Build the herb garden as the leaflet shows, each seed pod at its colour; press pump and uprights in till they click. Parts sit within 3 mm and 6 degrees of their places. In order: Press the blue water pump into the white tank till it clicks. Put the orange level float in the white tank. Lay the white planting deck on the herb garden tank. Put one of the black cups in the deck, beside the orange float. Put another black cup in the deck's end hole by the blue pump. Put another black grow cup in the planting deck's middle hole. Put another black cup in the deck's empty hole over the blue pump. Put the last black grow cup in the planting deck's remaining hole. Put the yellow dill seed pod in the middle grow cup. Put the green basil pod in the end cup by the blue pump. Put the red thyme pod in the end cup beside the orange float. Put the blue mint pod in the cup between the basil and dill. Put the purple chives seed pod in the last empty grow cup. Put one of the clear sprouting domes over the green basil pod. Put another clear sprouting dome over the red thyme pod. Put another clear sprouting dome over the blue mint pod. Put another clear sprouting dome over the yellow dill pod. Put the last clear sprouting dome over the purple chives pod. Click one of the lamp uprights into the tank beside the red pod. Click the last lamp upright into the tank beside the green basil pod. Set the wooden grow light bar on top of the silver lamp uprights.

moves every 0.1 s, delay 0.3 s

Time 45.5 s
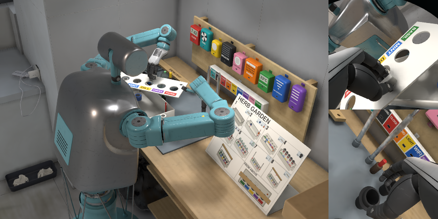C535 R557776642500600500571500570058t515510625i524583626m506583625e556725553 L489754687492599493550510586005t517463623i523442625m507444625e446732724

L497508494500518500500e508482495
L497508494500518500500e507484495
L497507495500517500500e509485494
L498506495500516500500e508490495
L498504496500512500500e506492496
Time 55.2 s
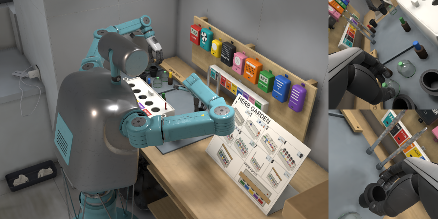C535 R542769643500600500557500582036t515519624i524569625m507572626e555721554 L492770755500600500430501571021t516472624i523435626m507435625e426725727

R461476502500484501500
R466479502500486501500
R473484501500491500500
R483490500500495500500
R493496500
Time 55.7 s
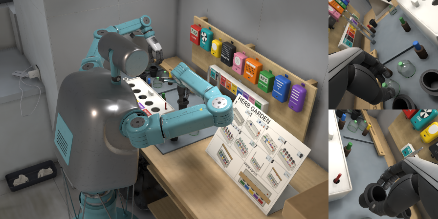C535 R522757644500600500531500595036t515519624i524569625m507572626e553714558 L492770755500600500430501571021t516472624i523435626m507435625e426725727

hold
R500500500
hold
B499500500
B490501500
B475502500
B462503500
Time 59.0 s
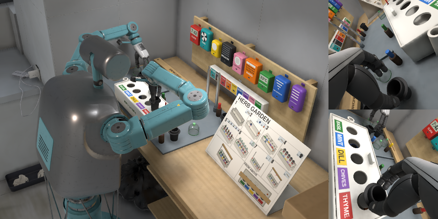C535 R493761649501600500526500596036t515519624i524569625m507572626e532715567 L475777747500600500430500571056t515489625i524418626m507418626e408728720

R500522500e501508502 L500509501t500496500i500506500m500506500
R500523500 Lt500496500i500506500m500506500
R500520500 Lt500496500i500506500m500501500
R500515500 Lt500495500i500506500
R500508500 Lt500499500i500502500m500501500
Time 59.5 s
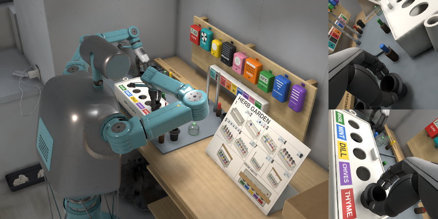C535 R494769649504600500526499596036t515519624i524569625m507572626e532718569 L475783747500600500430499571038t515481625i524427626m507428626e408730720

Lt500496499i499503499m500504499
Lt501492498i499505498m500506498
Lt501488497i499506498m500506498
Lt501489498
Lt501489498i499506499
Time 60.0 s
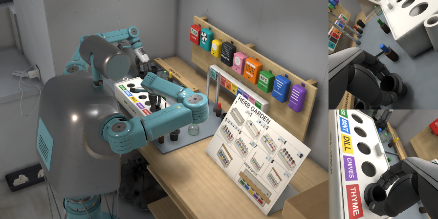C535 R493773649503600500526499596036t515519624i524569625m507572626e533721569 L475783747500600500430499571035t515480624i524430625m507430625e408730720

Rt501509498i499496499m500495498 L500498499
R500501500t500503500i500499500m500498500 L500489499
Rt500499500i500501500m500501500 L500477497
R500501500t500498500i500502500 L498465492
Rt500497500i500502500m500504500 L495458485e485483499
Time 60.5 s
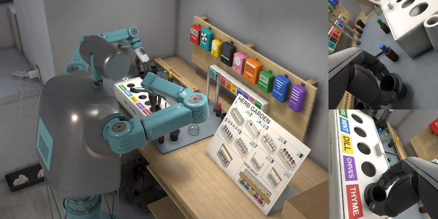C535 R494773649503600500526499596035t515520624i524569625m507570625e533721569 L475781747499600500430499571034t515479624i524430625m507430625e408729720

Rt500497500i500503500m500504500 L492458476
R500499500t500495500i500508500m500507500 L490463467
R501489499t500492500i500511500m500510500 L488472460
R503478496500499500500t500495500 L487479455
R510470486500496500500i500505500m500504500 L486485452
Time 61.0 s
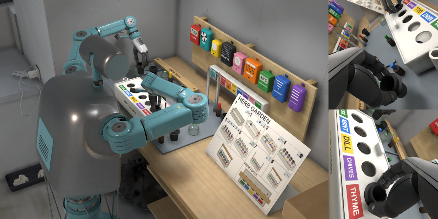C535 R494773649503600500526499596045t515515624i524574625m507576626e533721569 L471762737500600501430499571034t515479624i524430625m507430625e399723719

R518469475499493501500 L485489451
R525478465500492501500 L486497452
R529491460500491501500e512503444 L487505455
R531503458499491501500 L491514469
R530511459499491501500 L495519483
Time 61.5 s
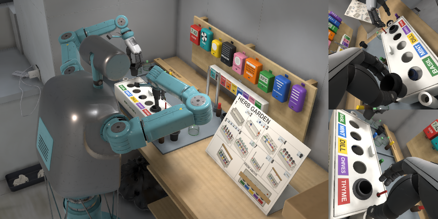C535 R500760640503600501518499598058t515510624i524583625m507583625e536716555 L464754713500600502429499571034t515479624i524430625m507430625e383726717

R525523465499491501500 L498514494
R520532473499492501500
R512533484499495501500 L500501500
R505527493500498500500
R501516498
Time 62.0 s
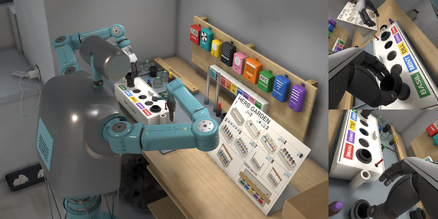C535 R514769620501600500503500600058t515510624i524583625m507583625e538726528 L461760704500600501429499571034t515479624i524430625m507430625e378729715

hold
hold
hold
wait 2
R501500501
hold
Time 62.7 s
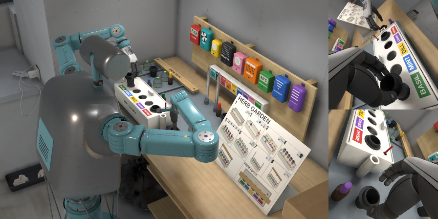C535 R515776619501600500501500600058t515510624i524583625m507583625e538730525 L461760704500600501430499571034t515479624i524430625m507430625e378729715

hold
hold
R500506500t500506500i500495500m500495500 L500501501499500500500
R499513500500499501500 L500503501
R499517500t500506500i500495500m500495500e500505500 L500510501499500500500
R500515499t500504500i500495500m500495500 L500517500
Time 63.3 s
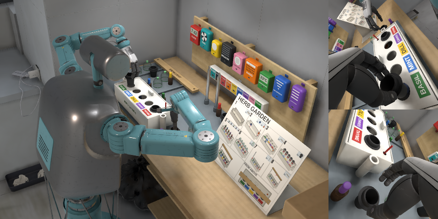C535 R515777619501600500501500600056t515511624i524582625m507582626e538731526 L461760704500600500430500571034t515479624i524430625m507430625e378729715

R500509499t500504500i500495500m500494500 L500522500
Rt500504500i500495500m500495500 L500523500
Rt500504500i500495500m500494500 L500520500
Rt500499500i500495500m500499500 L500515500
Ri500495500 L500508500
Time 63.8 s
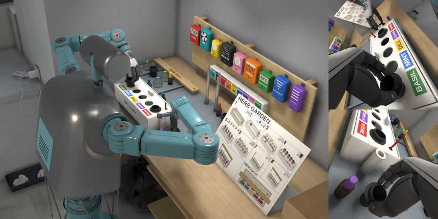C535 R515783619500600500500500600040t515519625i524574625m507574626e538733525 L461769704499600499430500571034t515479624i524430625m507430625e377731715

Rt500503500i500499500m500497499 L500503500
Rt501509499i500499500m500496499
hold
Ri499498499
R500494500t500508498i499497499m500495498 L500500500t500495499i500503499m500502499
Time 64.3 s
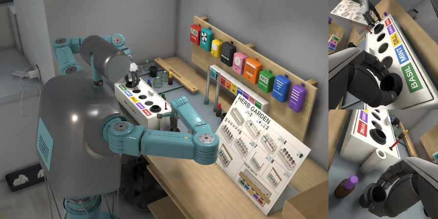C535 R515783619500600500500500600038t515518625i524570626m507572626e538733525 L461773704500600499430500571034t515479624i524430625m507430625e377731715

R500483501 L500501500t499500500i500501500m500501500
R499469503t500508499 Lt500501500i500499500m500499500
R496458506 Lt500501500i500498500m500498500
R491454512 Lt500502500i500497500m500497500
R485456521499501500500 Lt500502500i500497500m500497500
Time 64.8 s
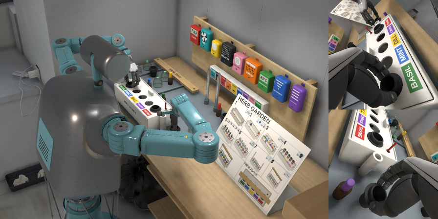C535 R515776619500600500500500600037t515520624i524571625m507573626e538730526 L461773704500600499430500571036t515481624i524430625m507430625e377731715

R480466531m499494498e498472541 L501495502t500508500i500489500m500490500
R475477539 L503486506t500508500i500489500m500486500
R472488543 L507482516500496500500i500492500m500490500
R470496544 L513485529500490500500m500497500
R470500545t501509498i500496499 L518492539500485500500e514492505
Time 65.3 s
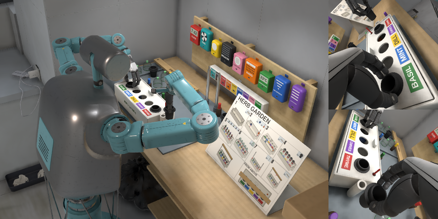C535 R507756632500600499501501600037t515520624i524571625m506573625e538717542 L461771705500600499430500571052t515487624i524420625m507420625e378731715

R470501545t501510498m500493498 L520499542500483500500e515492506
R470500545 L520504543501483500500e516492505
R470501545 L520508544501482500500
R471502545 L520509544501482500500
R471505543e472499540 L519510543501482500500
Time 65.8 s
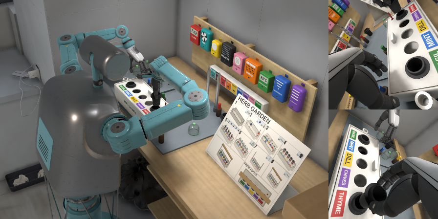C535 R491756655500600499501501600036t515520624i524570625m506573625e531713570 L470768724499600499414500552058t515490624i524417625m507416625e385727717

R475509536 L519510543501482499500
R483513526 L520509543501482499500
R491512515 L520509543501483500500
R497506506 L520509542501483500500
R500502501 L518508537501485500500
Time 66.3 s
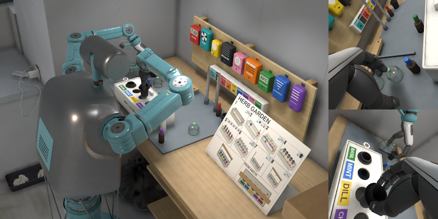C535 R478759675500600499501501600036t515520624i524570625m506573625e518714590 L481772746500600499402500522058t515490624i524417625m507416625e397726719

R500500500501500500500 L514507529501490500500
L509505519
hold
R500500499 L501501502
hold
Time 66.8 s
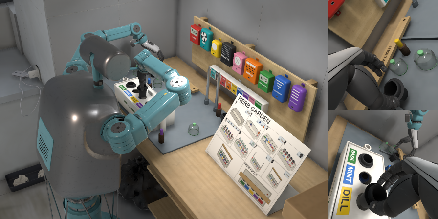C535 R477761677500600500501500600036t515520624i524570625m506573625e517715591 L489776763499600499400499501058t515490624i524417625m507416625e412727719

hold
hold
hold
R500501500 L500506500500499499500t500494500i500505500m500505500
R500503500501500500500 L500512501
R499510500 L499515501500500500500t500494500i500505500m500505500e500503500
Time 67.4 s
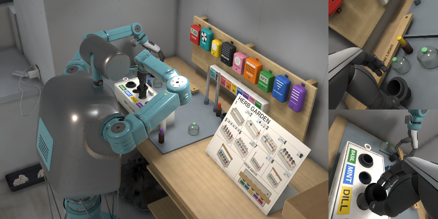C535 R477761677500600500501500600036t515520624i524570625m506573625e517715591 L489776763500600500400500501058t515490624i524417625m507416625e413727719

R500517500 L500514500t500496500i500505500m500505500
R500522500 L500508500t500496500i500505500m500505500
R500523500 L500504500t500496500i500505500m500505500
R500519500 Lt500496500i500505500m500505500
R500515500 Lt500496500i500505500m500505500
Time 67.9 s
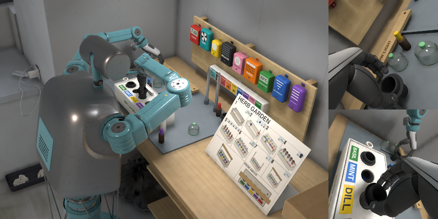C535 R477767677500600501501499600036t515520624i524570625m506573625e518718591 L489782764500600500400500501043t515483624i524425625m507424625e413729719

R500508500 Lt500501500i500501500m500505500
R500503500 Lt501500500i500501500m499500500
Lt501495499i499503499m500501499
Lt501490499i499505499m500502499
Lt500488498i499506499m500505499
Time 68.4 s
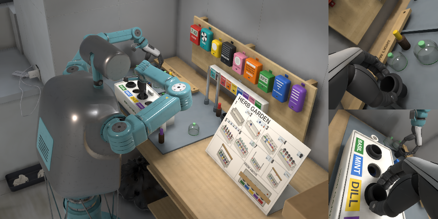C535 R477773677500600501501499600036t515520624i524570625m506573625e518722591 L489783764500600500400500501038t515482624i524428626m507430625e413729719

R500500500t500505499i499498499m500496499 L500493499
R500501500t500501500i500500501m500499500 L499482497i499507499m500505499
Rt500499500i500501500m500501500 L497471490500501500500
Rt500498500i500502500m500502500 L495465478500503500500
Rt500498500i500502500m500503500 L492465467500504500500
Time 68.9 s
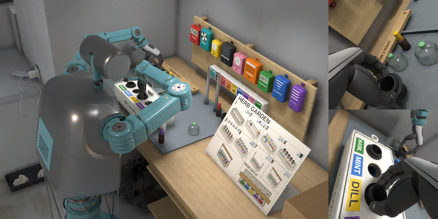C535 R477773677500600501501499600037t515519624i524571625m506573625e518722591 L489779763500600500400500501034t515479624i524429626m506430625e412728719

Rt500497500i500503500m500504500 L489470458500505500500e466488498
R502494500t500491500i500510500m500508500 L487478453499505500500
R504482499500501499500t500489500i500510500m500508500 L487484449499506500500
R514473496500505500500t500494500e504483492 L487487448499506500500
R529471492500511500500t500499500e509480485 L487488448499505500500
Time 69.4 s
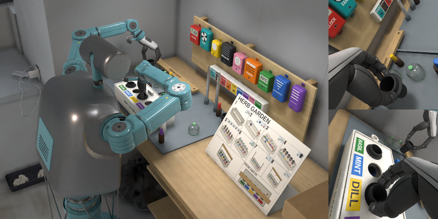C535 R477773677500600501501499600046t515515624i524576625m506578626e518722591 L484763746500600501400500508034t515479624i524430626m507430625e397722719

R542479488500516500500e513485480 L487488448499505500500
R548491486500518500500e515493479 L487487448499506501500
R550501486500519500500e516499478 L486488448499506501500
R551507486499520500500e514501480 L486491448499506500500
R551509486499520500500e512500481 L487494448499505500500
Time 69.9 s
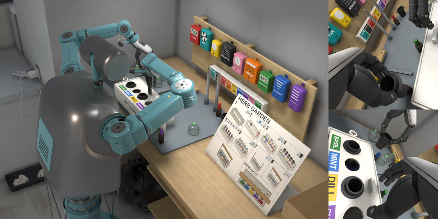C535 R493762672500600501521499598058t515510624i524583625m506583626e523714583 L477757719501600500401501517034t515479624i524430626m507430625e384724717

R550509485500520500500 L487500449499505500500
R551509485500520500500 L490510459499504501500
R551509486500520500500 L494517474
R551509486500520499500 L497517488
R550509486500520499500 L498509496
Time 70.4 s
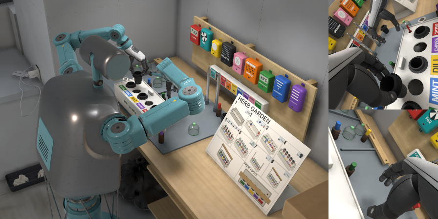C535 R520766664500600501555500584058t515510624i524583625m506583626e530716573 L470756693500600500403500525034t515479624i524430626m507430625e379726715

R550509486499520500500e504503492 L500502499
R550509486499519500500e503503494
R550508486500519500500e503505495
R550509486500520500500e502507499
R551509486500520499500e500506502
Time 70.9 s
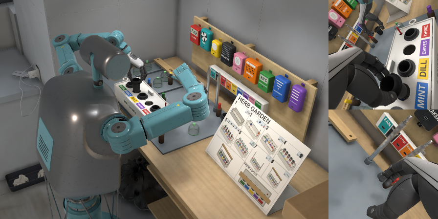C535 R546771656500600500581500559058t515510624i524583625m506583626e533718568 L469760690500600500403500526034t515479624i524430626m507430625e378727715

R550509486500519499500
R545507487500515499500
R536507489500509500500
R524504494500504499500
R511502497500502499500
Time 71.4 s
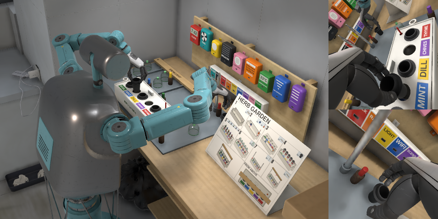C535 R572775648500600500596500529058t515510624i524583625m506583626e533722569 L469760690500600500403500526034t515479624i524430626m507430625e378727715

hold
hold
hold
hold
R499506500t500506500i500495500m500495500 L500501500
R499512500 L500504500500500499500
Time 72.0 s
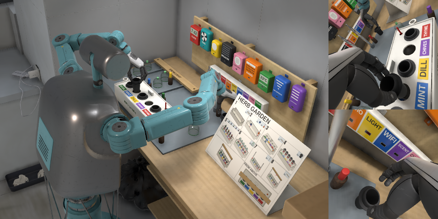C535 R578776647500600500597500525058t515510624i524583625m506583626e533724570 L469760690500600500403500526034t515479624i524430626m507430625e378727715

R499515501i500495500m500495500 L500511500
R500514501t500504500i500495500m501495500 L500518500
R500509500t500504500i500495500m501495500 L500522500i500505499m499505498
Rt500504500i500495500m500494500 L500524501
Rt500504500i500495500m500494500 L499520500
Rt500499500i500495500m500499500 L499515500
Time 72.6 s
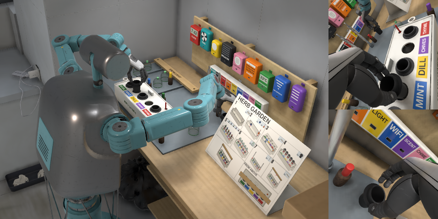C535 R578782647500600500597500525045t515517624i524576626m506577626e533727570 L469766690501600499403501526034t515479624i524430626m507430625e377729715

Ri500495500 L500508500
Ri500494500m500500499
Rt500504500i500499500m500497499
Rt501509499i499499499m500495499
Rt501513498i499497499m500494499
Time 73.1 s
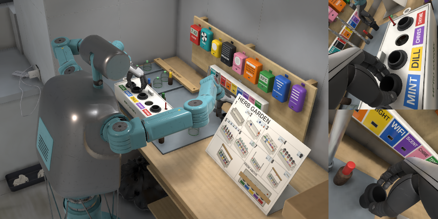C535 R578783647500600500597500525039t515517624i524569626m507573626e533727570 L469773690501600499403501526034t515479624i524430625m506430625e376730714

R497494501i499495499 L500501500t500495499i500502499m500502499
R494483501i499493499m500495499 Lt499500500i500501500m500501500
R483474503500498500500m499494498 L500501500t500501500i500499500m500499500
R469471505500495501500e499477495 Lt500502500i500498500m500498500
R457473507500492501500t501510498e499478495 Lt500502500i500497500m500497500
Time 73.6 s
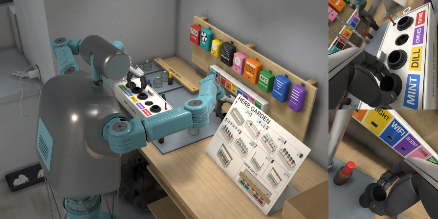C535 R577781647500600500597500525035t515520624i524570626m507571625e533726570 L469773690501600500403501526035t515480624i525430625m506430625e376730714

R450478508499491500500e498483496 Lt500502500i500497500m500497500
R447483509499491500500e496485500 L501494501t500508500i500491500m500489500
R446485509500491500500 L502484502i499490500m500486500
R446486509500491501500 L507476509t501506500m501490500
R446487508500490501500 L516473519m501497500
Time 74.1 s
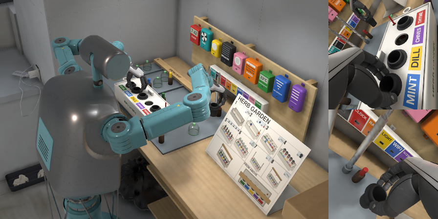C535 R558768650500600500593500536034t515520624i523569626m506569625e532716568 L469773690501600499403501526041t514483624i525426625m506427625e376731715

R447487508500490501500e496495505 L525479530e523483507
R447487509500491500500e489488514 L531490536
R447487509499491500500e486483515 L533500539501500500500
R446487509499491500500 L533507540
R446488509500491501500 L533510540e533492504
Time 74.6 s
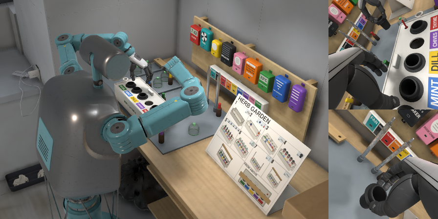C535 R529761655500600500586500551034t515520624i523569626m506569625e529711572 L477763699501600499403501526058t515490624i524417625m507416625e385724717

R446488509500491501500 L533510539
R446492508500491501500 L532511539
R447500508500491500500t500510498m500496499 L533512539
R457508507500493500500 L533511539
R472516504 L531511538
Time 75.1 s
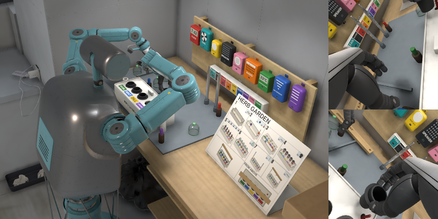C535 R501754660500600500576500565034t515520624i523569626m506569625e520704582 L495766720500600500404500526058t515490624i524417625m507416625e404721719

R487517502500499501500 L528509534e545505493
R496510501 L523507526501500500500
L514504517
hold
hold
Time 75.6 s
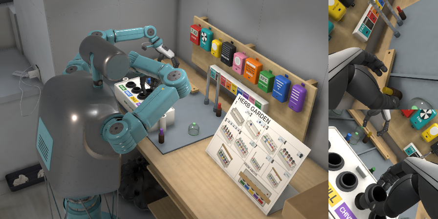C535 R485760663500600500571500570034t515520624i523569626m506570625e515707589 L511771738500600499404500527058t515490624i524417625m507416625e427723716

hold
hold
R501501501501500499500 L500501500t500496500i500503500m500502500
R501503501502500498500 Lt500494500i500505500m500505500
R500511501502500498500 L500501500
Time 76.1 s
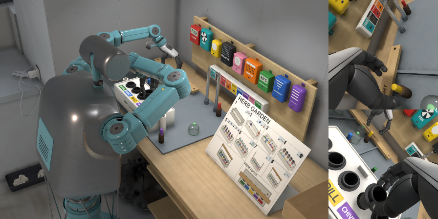C535 R485760663500600500571500570034t515520624i523569626m506570625e515707589 L513772741500600500404500527058t515490624i524417625m507416625e429724715

R500518500 L500501500t500495500i500505500m500505500
R500523500 Lt500496500i500505500m500505500
R500524500e504521505 L500501500t500496500i500505500m500505500
R500521500e506525504 L500501500t500497500i500505500m500504500
R500516500e504519503 L500502500t500496500i500505500m500504500
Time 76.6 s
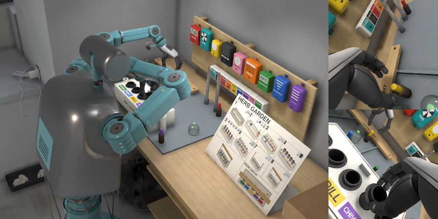C535 R485766663502600502571497570034t515520624i523569626m506570625e516710590 L513773741500600500404500527044t515483624i524424625m507423625e429724715

R500508500e502509501 L500507500t500496500i500505500m500504500
L500512500t500496500i500505500m500504500
L500516500t500496500i500505500m500504500
L500515500t500496500i500505500m500504500
L500509500t499496500i500505500m500504500
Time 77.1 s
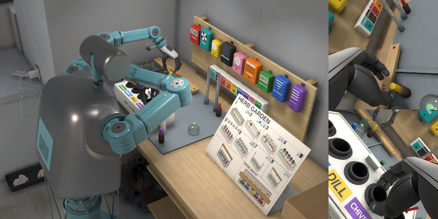C535 R485773663502600502571497570034t515520624i523569626m506570625e517717591 L513775741500600500404500527032t516478624i524431625m507429625e429726715

L500503500t499496500i500505500m500504500
R500500500 Lt500496500i500506500m500504500
Lt500495500i500506500m500504500
Lt500495500i500506500m500504500
Lt500496500i500506500m500504500
